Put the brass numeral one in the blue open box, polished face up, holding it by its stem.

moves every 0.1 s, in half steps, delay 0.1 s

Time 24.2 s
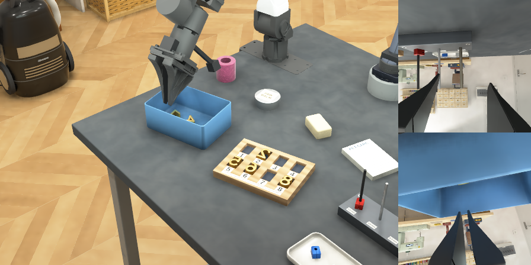C537 R475676521450563440579506439010 L589682436430549449547478415075

R569394579518494485540
R583420594522494480540
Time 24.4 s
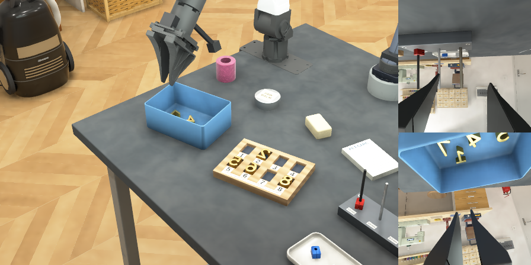C537 R478666524450563440580506440041 L589682436430549449547478415075

R572452584521496482535
R553476564
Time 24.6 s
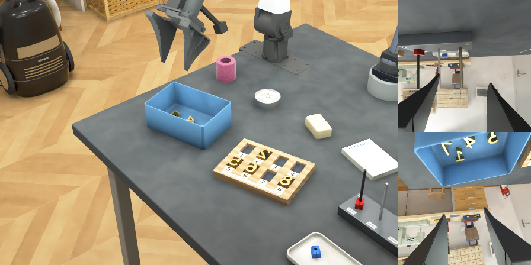C537 R483660529453567442580505440075 L589682436430549449547478415075

hold
hold
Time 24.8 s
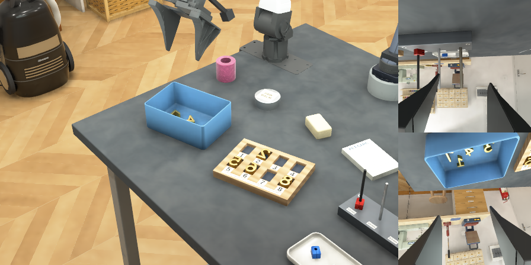C537 R486660533455570445580505440075 L589682436430549449547478415075

hold
hold
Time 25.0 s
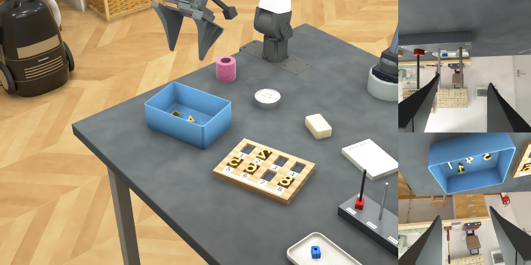C537 R486661534456572446580505441075 L589682436430549449547478415075

hold
hold
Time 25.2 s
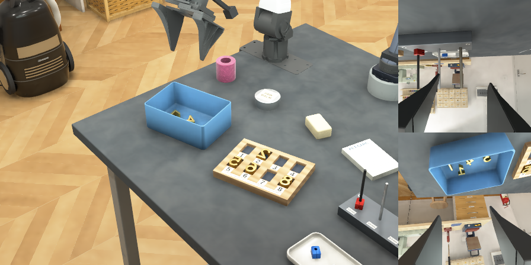C537 R487661534456572447580505441075 L589682436430549449547478415075

hold
hold
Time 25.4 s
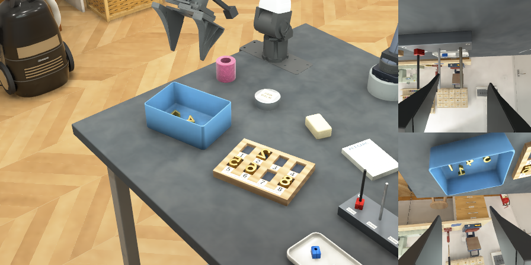C537 R487661534456572447580505441075 L589682436430549449547478415075

hold
hold
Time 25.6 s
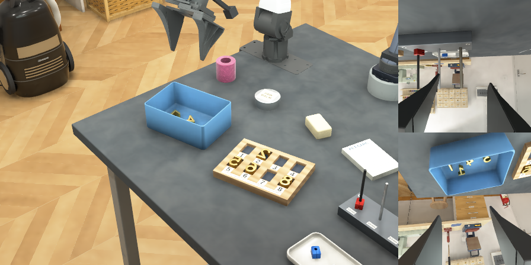C537 R487661534456572447580505441075 L589682436430549449547478415075

hold
hold
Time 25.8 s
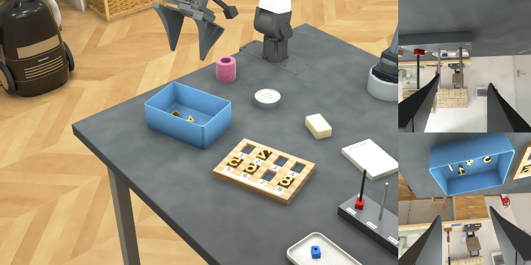C537 R487661534456572447580505441075 L589682436430549449547478415075

done
